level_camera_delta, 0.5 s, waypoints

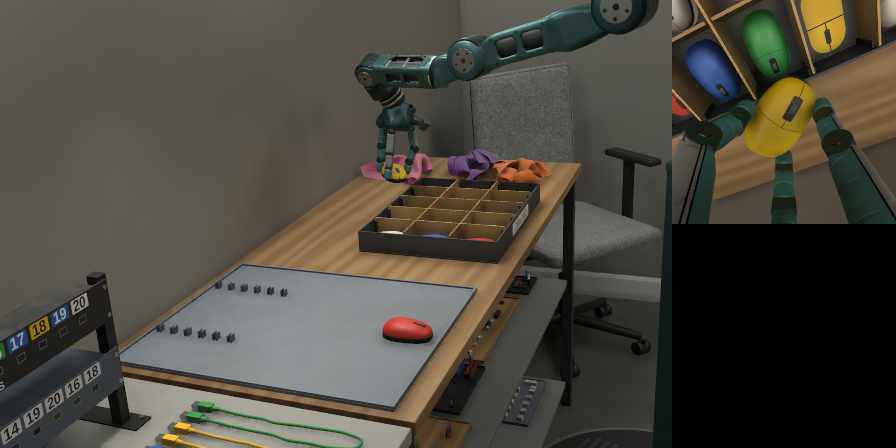R 98 561 2054, -14 99 -1, -97 -13 -22, 62, tips 0 -38 160, 34 20 164, -34 20 164. Base. Camera 701, -2 32 95, 100 7 0

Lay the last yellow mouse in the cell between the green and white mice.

R486536472495594511485t500510499i496498500m504499500 B500500500
